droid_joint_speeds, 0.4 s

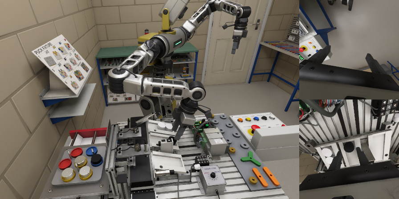R joints 53 83 -61 110 -100 102 -11, 312 -444 976, -25 -18 -95, 60 -80 0, 44. L joints -32 133 43 109 -56 81 -136, 397 244 1162, 0 0 -100, 0 100 0, 110. Torso joints 477. Base. Camera 520 -954 1485, -47 71 -53, 85 53 -4

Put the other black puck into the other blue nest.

[0.00, -0.02, -0.01, -0.02, -0.02, 0.01, -0.01, 0.60, 0.00, 0.00, 0.00, 0.00, 0.00, 0.00, 0.00, 0.00, 0.000, 0.000, 0.000, 0.000]
